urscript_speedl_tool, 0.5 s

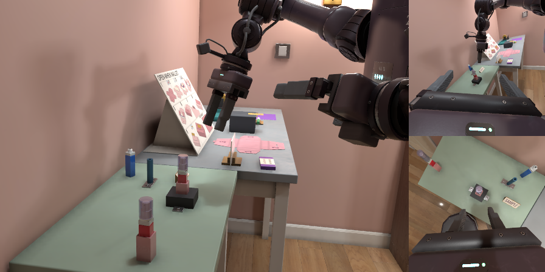R 27 170 823, -32 94 -15, -42 0 91, 50. L 162 80 532, -42 13 90, 86 37 35, 110. Base. Camera 359, 1 24 97, 100 -3 0

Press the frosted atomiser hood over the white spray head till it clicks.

speedl(in_tool([-0.005, -0.002, -0.006, 0.00, 0.00, 0.00]), a=5) # right
rq_move(138) # right
speedl(in_tool([0.000, -0.001, 0.000, 0.00, 0.00, 0.00]), a=5) # left
rq_move(0) # left
set_base([0.000, 0.000, 0.000])
